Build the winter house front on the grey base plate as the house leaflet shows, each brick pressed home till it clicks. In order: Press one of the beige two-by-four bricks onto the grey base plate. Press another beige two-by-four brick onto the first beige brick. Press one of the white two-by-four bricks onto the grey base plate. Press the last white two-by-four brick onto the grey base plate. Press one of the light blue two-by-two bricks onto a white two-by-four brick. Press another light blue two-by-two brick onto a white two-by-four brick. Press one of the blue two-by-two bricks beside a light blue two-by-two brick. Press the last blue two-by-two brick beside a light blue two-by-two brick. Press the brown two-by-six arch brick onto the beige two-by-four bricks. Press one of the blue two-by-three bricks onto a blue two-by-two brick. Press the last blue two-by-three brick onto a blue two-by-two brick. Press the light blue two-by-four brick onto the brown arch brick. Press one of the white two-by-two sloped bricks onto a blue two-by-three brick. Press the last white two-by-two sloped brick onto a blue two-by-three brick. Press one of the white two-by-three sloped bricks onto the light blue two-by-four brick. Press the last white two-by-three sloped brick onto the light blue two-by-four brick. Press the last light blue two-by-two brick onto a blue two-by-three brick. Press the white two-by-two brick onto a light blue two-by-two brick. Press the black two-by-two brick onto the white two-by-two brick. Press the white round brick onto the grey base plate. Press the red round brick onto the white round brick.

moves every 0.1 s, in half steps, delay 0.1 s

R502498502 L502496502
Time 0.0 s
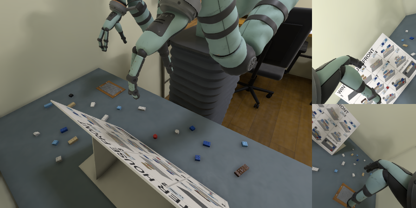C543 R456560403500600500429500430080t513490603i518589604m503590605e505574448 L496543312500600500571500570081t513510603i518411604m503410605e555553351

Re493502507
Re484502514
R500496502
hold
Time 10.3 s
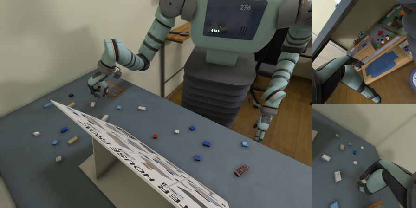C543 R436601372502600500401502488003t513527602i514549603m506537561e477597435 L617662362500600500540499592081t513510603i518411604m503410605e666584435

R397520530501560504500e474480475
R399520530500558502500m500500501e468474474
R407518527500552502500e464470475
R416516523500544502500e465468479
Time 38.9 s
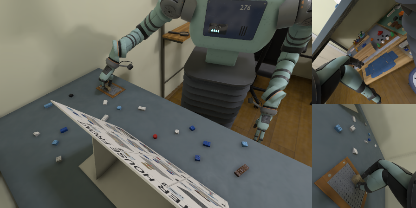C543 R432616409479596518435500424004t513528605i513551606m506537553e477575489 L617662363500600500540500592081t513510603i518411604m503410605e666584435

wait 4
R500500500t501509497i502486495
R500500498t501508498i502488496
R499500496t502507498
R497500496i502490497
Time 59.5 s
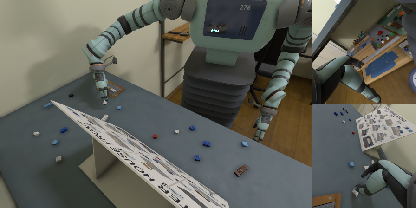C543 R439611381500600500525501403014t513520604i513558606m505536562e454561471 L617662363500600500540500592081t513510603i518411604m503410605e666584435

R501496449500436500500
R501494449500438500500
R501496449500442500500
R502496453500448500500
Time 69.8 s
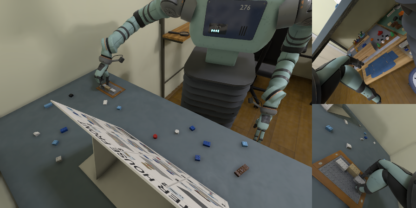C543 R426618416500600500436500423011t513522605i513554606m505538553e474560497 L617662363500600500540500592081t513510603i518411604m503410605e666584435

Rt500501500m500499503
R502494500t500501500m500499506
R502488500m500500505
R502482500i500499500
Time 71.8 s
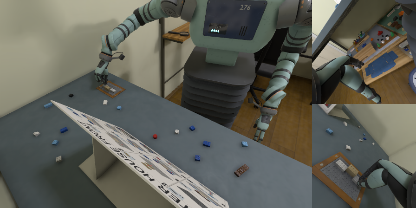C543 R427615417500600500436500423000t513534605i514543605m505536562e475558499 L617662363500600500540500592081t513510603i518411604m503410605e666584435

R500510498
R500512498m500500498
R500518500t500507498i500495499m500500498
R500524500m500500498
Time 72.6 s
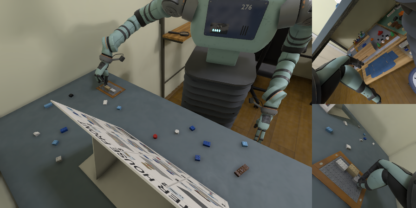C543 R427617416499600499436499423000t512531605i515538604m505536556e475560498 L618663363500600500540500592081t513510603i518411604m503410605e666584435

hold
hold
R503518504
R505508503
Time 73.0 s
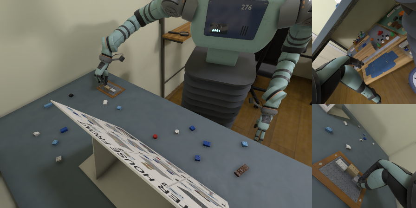C543 R427617416499600499436499423000t512531605i515539604m505537555e475560498 L618662363500600500540500592081t513510603i518411604m503410605e666584435

R504498501i501494498
R504486499
R505472495i501494498
R509464489i500495498
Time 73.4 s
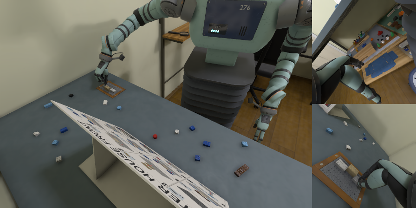C543 R427615416500600500436500423000t512534605i515541605m505537555e475558499 L617662363500600500540500592081t513510603i518411604m503410605e666584435

R518468469500494500500t502507499i500496499m500500501
R529478448500488500500m500500502
R540488426500482500500t502502499i500502500m500499503e467514464
R546494411500476500500t501493499i499510501m500500505
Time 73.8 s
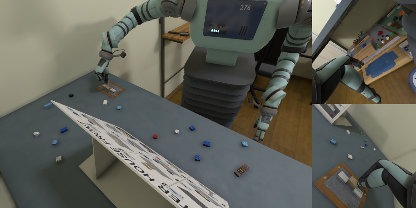C543 R432609408500600500441500419000t512534605i514542605m505537556e471556497 L617662363500600500540500592081t513510603i518411604m503410605e666584435

R550496404500474500500t501487499i499516500m500500505
R552496404500472500500t501487500m500500505
R549496413500476500500t500491500m500500502
R542498424500480500500m500500501
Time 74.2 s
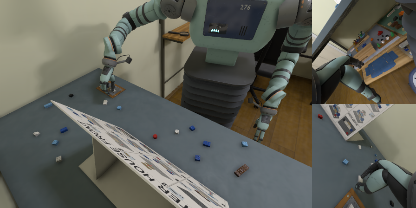C543 R443609388499600501458500409011t513523605i513556605m505537562e461559484 L617662363500600500540500592081t513510603i518411604m503410605e666584435

R534502439498484498500
R528506452498488498500
R518512469
R510514485
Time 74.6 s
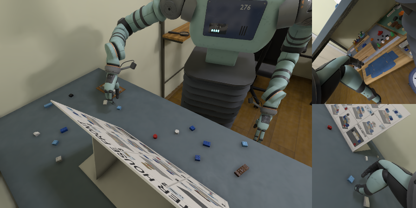C543 R450611376500600500468500405015t513520605i513559605m505537562e456564472 L617662363500600500540499592081t513510603i518411604m503410605e666584435

R505508495500498500500
hold
hold
hold
hold
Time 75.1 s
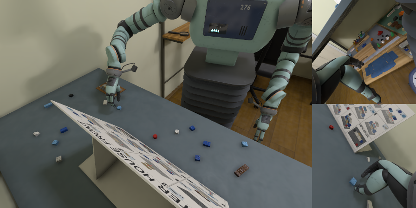C543 R451613374500600500468500405015t513520605i513559605m505537562e456566470 L617662363500600500540500592081t513510603i518411604m503410605e666584435

R508510499500504500500
R514520496500506500500
R510520497
R504518499
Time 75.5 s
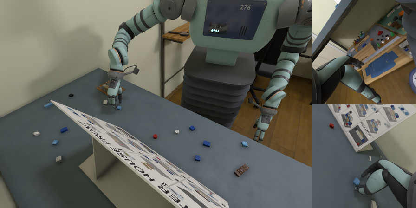C543 R452616374500600500466500406015t513520605i513559605m505537562e457568470 L617662363500600500540499592081t513510603i518411604m503410605e666584435

R502514502
R500510502
R500504500
Re506510499
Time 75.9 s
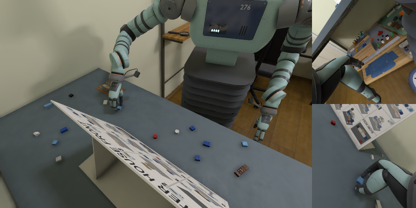C543 R452619374500600500466500406015t513520605i513559605m505537562e459571470 L617662363500600500540499592081t513510603i518411604m503410605e666584435

hold
Rt500504500i500497500
Rt500506500i500495500
hold
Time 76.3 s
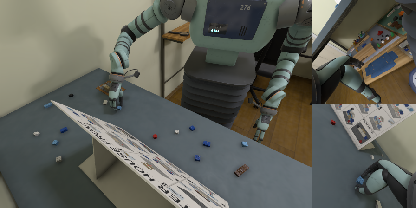C543 R452619374500600500466500406013t513522605i513557605m505537562e460572470 L617662363500600500540499592081t513510603i518411604m503410605e666584435

Rt500505500i500495500
Rt500505500i500495500
Ri500495500
Rt500502499i500497499
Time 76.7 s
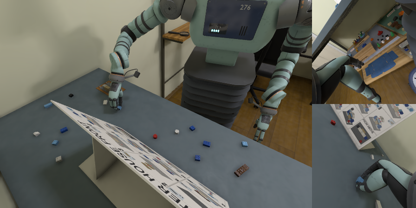C543 R453619374500600500466500406005t513527605i513553606m505537562e460572470 L617662363500600500540499592081t513510603i518411604m503410605e666584435

Rt501507497i501492497m500500499
Rt501513495i502488495m500500497
Rt501514495i502488495
Ri502488496m500500497
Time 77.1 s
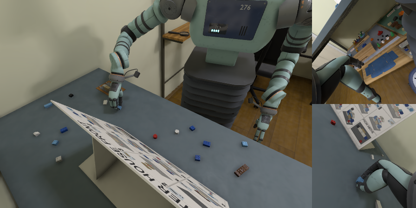C543 R452619374500600500466500406004t513528604i513551605m506537560e460572470 L617662363500600500540499592081t513510603i518411604m503410605e666584435

Rm500500497
hold
Rt501512496m500500497
hold
R502494500
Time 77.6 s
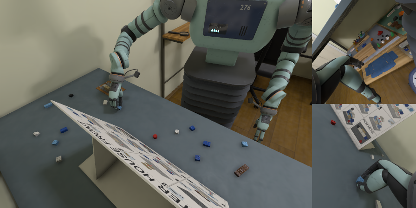C543 R452619374500600500466500406003t513528604i513551605m506537557e460572470 L617662363500600500540499592081t513510603i518411604m503410605e666584435

R500484500m500500498
R498472502500502500500
R496460513
R487452526500504500500m500501498
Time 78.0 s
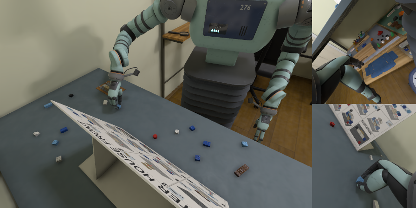C543 R452616374500600500465500406003t513528604i513551605m506537555e459570470 L617662363500600500540499592081t513510603i518411604m503410605e666584435

R472464550500512500500
R459480572500518500500
R449492588500524500500
R446496592500526500500
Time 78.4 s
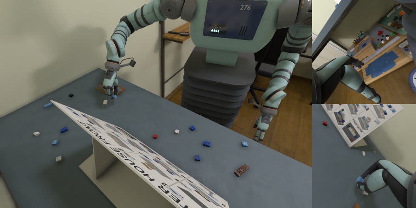C543 R446609385500600500458500409004t513528604i513551605m506538553e459561480 L617662363500600500540499592081t513510603i518411604m503410605e666584435

R449498586500524502500e544486559
R454498577500522502500e540492545
R461500568502518500500e535494538
R466504559502516500500e528494528
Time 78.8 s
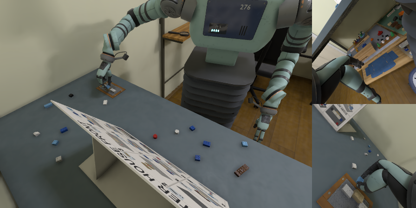C543 R434609403500600499442500418004t513528604i513551605m506538553e468557493 L617662363500600500540500592081t513510603i518411604m503410605e666584435

R474512544500512502500e523498521
R484520530500506502500e518506512
R492522517
R497520506502502500500
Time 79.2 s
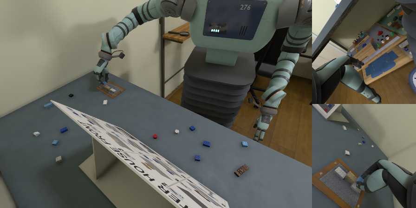C543 R428612414500600499436500424004t513528604i513551605m506538553e473557498 L617662363500600500540500592081t513510603i518411604m503410605e666584435

R500512500
R500506498
R502502498
hold
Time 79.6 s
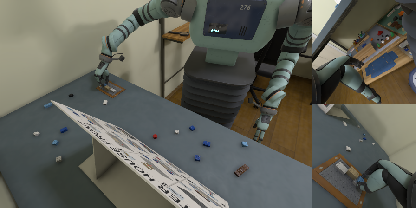C543 R427616415500600500435500424004t513528604i513551605m506538553e474559497 L617662363500600500540500592081t513510603i518411604m503410605e666584435

hold
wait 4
R500500498
hold
hold
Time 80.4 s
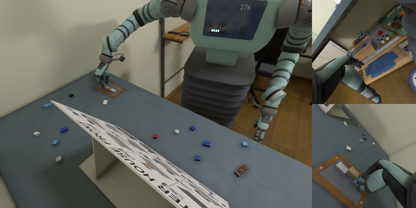C543 R427616415500600500435500424004t513528604i513551605m506538553e474559497 L617662363500600500540500592081t513510603i518411604m503410605e666584435

R505500493
R511500492
R510500497
R508500501
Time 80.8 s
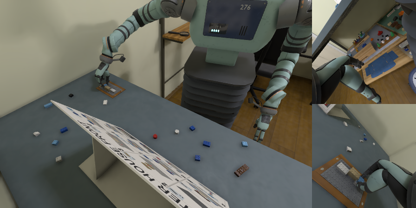C543 R428616414500600500435500424004t512528604i513551605m506538553e474559497 L617662363500600500540500592081t513510603i518411604m503410605e666584435

R507498505
R507498505
hold
Rt503510497i503485495
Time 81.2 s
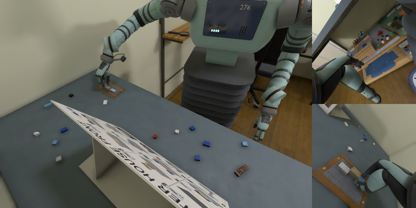C543 R429616415500600500435500424003t512530603i513553605m506538553e475559498 L617662363500600500540499592081t513510603i518411604m503410605e666584435

hold
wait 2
R502498500500498500500t502513495i502481492
R499500496t504524489i505470485m500499501
R499504496t505532482i508464477
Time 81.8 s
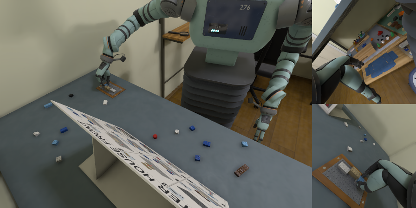C543 R429616414500600500435500424003t513529604i513552605m506538553e475559498 L617662363500600500540500592081t513510603i518411604m503410605e666584435

R500506498t506534481i508465478
R502510500
R502514500m500501499
R500514498
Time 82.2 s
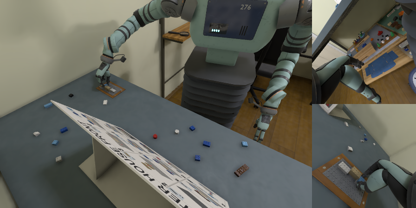C543 R429617414500600500435500424002t512529604i513551605m506537553e474560497 L617662363500600500540500592081t513510603i518411604m503410605e666584435

R500514500
hold
Rt505534480i507466479
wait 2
R500504498
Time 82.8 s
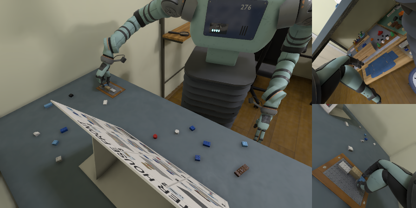C543 R429617414499600500435499424002t512530604i513551605m506538552e474560497 L618662363500600500540500592081t513510603i518411604m503410605e666584435

R500498498t504527487i505473486
R500498498t501510497i501490497
Rt500499500i500501500
hold
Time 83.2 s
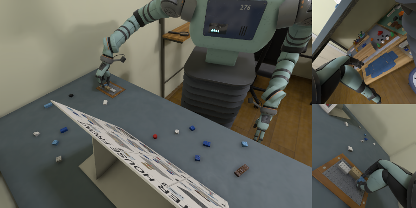C543 R429617414500600500435500424004t512528604i513551605m506538552e474560497 L617662363500600500540500592081t513510603i518411604m503410605e666584435

Rt500499500i500502500
Rt500499500i500502500
Rt500498500i500502500
Rt500498499
R502494500t500497500i500502500
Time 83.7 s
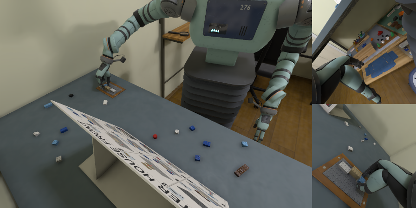C543 R429617414500600500435500424008t512526604i513555605m506538552e474560497 L617662363500600500540500592081t513510603i518411604m503410605e666584435

R502480498t501495500i500503500m500499504
R505466495m500499505
R518452487500496500500
R534446479500490500500i500501500m499500505
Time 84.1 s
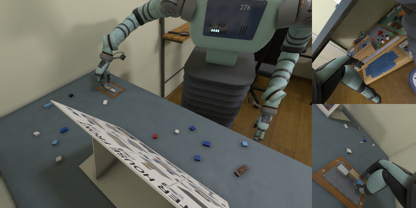C543 R429612414500600500436500423013t513521604i513557605m506537556e474557498 L617662363500600500540500592081t513510603i518411604m503410605e666584435

R557458462500482500500m499500505
R578476447500474500500m500500502
R590488437500468500500m500500502
R596496433500464500500e469512466
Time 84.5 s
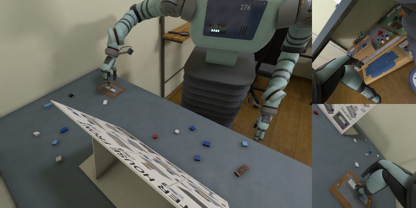C543 R443605405499600500449500414014t513521604i513558605m505537560e471553497 L617662363500600500540500592081t513510603i518411604m503410605e666584435

R598498432500460498500e464514460
R598498432500458498500m500500501e459516449
R598498434500458498500m500500501e455518439
R598498434500456498500e456522427
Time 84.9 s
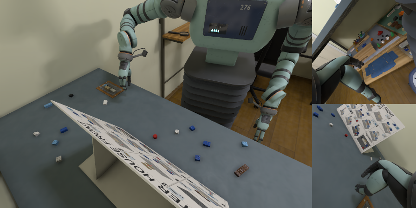C543 R465605391499600500476500403014t513521604i513558605m505537562e463556488 L617662363500600500540500592081t513510603i518411604m503410605e666584435

R598496434500456498500e458530417
R598496432500454498500e465540408
R596498433500454498500e474550399
R596498435500454498500e486552393
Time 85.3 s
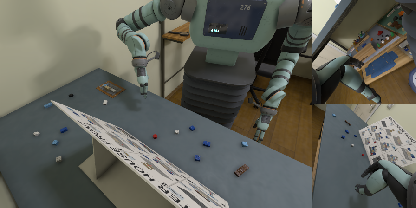C543 R486605377499600500509500400014t513521604i513558605m505537562e455563470 L617662363500600500540500592081t513510603i518411604m503410605e666584435

R598498434500454498500e495552386
R598496434500454498500e506548380
R598496434500452498500e516542379
R596496435500452498500e524534378
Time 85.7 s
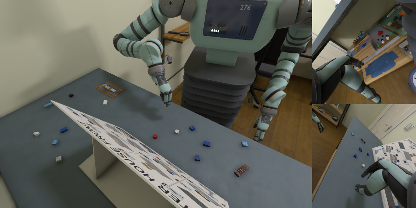C543 R507605363499600500542501409014t513521604i513558605m505537562e454574445 L617662363500600500540499592081t513510603i518411604m503410605e666584435

R598498434500454498500
R598498434498456498500
R598496434498456500500
R598496436500456500500e559506387
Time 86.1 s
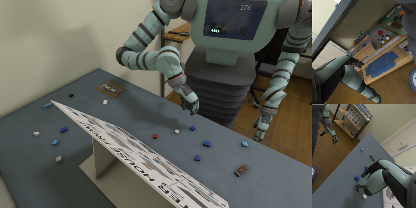C543 R528605349500600500570500429014t513521604i513558605m505537562e461580418 L617662362500600500540499592081t513510603i518411604m503410605e666584435

R600496436500458498500e568502394
R600496434498460498500e575494399
R598496436498462498500e580488406
R595498441500464498500e584484418
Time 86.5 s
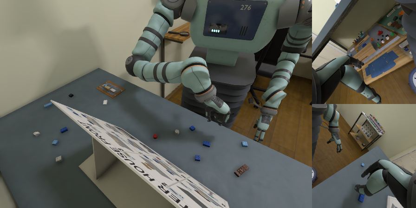C543 R550605335499600501589501454014t513521604i513558605m505537562e476580395 L617662362500600501540499592081t513510603i518411604m503410605e666584435

R586500446498470500500e582484432
R572506454498476500500
R556518464498482498500
R539528477498488498500
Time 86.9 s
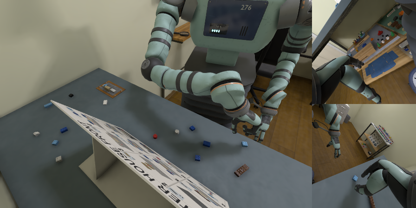C543 R567607324500600501597501474014t513521604i513558605m505537562e493576380 L618662362500600501540499592081t513510603i518411604m503410605e666584435

R520528487
R508524497
R504512501
hold
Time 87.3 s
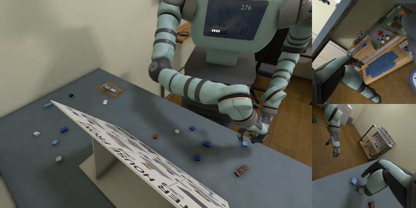C543 R572613322500600501597500478014t513521604i513558605m505537562e500577378 L617662362500600501540499592081t513510603i518411604m503410605e666584435

hold
hold
R498498502
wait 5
R497496505
hold
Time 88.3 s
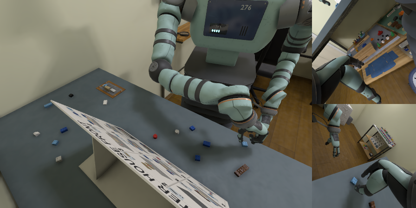C543 R572613322500600500597500478014t513521604i513558605m505537562e501577378 L618662362500600501540499592081t513510603i518411604m503410605e666584435

hold
hold
R505508507500496500500
R508518511500494500500
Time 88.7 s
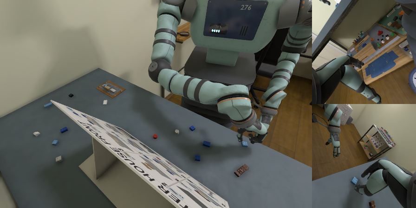C543 R572613322500600500598500478014t513521604i513558605m505537562e500577379 L617662362500600501540499592081t513510603i518411604m503410605e666584435

R503520510
R501518504
R500514502
R500508502
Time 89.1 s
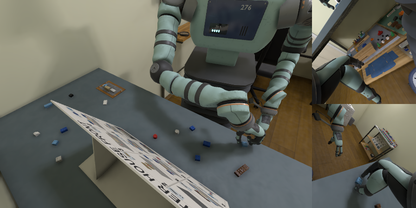C543 R572618323500600500598500480014t513521604i513558605m505537562e502579380 L617662362500600501540499592081t513510603i518411604m503410605e666584435

R500502502
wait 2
Rt500501500i500498500
Rt500503500i500496500
hold
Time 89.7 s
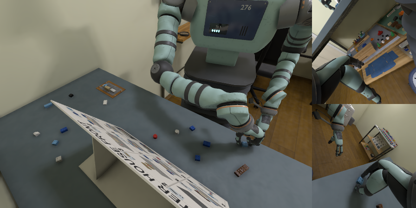C543 R573619323500600500598500480013t513521604i513558605m505537562e502580380 L617662362500600501540499592081t513510603i518411604m503410605e666584435

Rt500503501i500496500
Rt500503501i500496500
Rt500503500i500496500
Rt500505500i500496500
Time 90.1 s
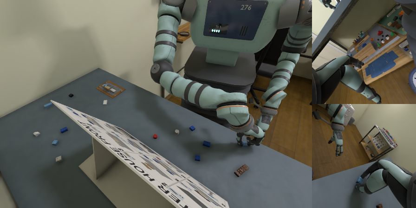C543 R573619323500600500598500480008t513524605i513553605m505537562e502580380 L617662362500600501540499592081t513510603i518411604m503410605e666584435

Rt500505500i500495500
Rt500503499i500497499
R498498502t500508497i501492497m500500498
Rt501513495i502488495m500500497
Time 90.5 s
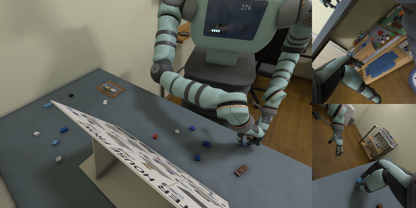C543 R573619323500600500598500480005t513526605i513551606m505537562e502580380 L618662362500600501540499592081t513510603i518411604m503410605e666584435

Ri502488495
Rt501513496i502488496m500500497
hold
Rm500500497
hold
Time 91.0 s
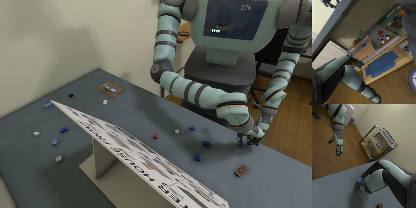C543 R572619323500600500598500480004t513527604i513550605m505537558e502580380 L617662362500600501540499592081t513510603i518411604m503410605e666584435

hold
R497484505m500500498
R489470510
R472468520500508500500
R454472530500516500500m500500498
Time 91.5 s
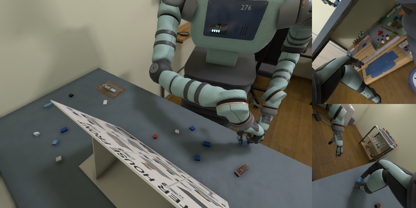C543 R572616324500600500598500480004t513527604i513550605m505537555e500579380 L618662362500600501540499592081t513510603i518411604m503410605e666584435

R433480543500524500500
R418490553500530500500e422522567
R407496561500536500500e422524583
R402496564502540500500e422518593
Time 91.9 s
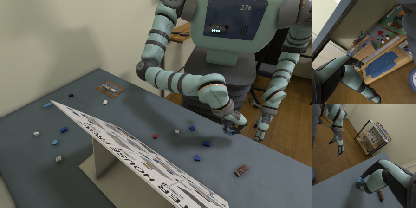C543 R558612332500600499593500463004t513527604i513550605m505537554e485582390 L617662362500600501540499592081t513510603i518411604m503410605e666584435

R400496566502544500500e427512601
R402498566502546500500e436506606
R404498564502546500500e444498608
R404498564500548500500e453492611
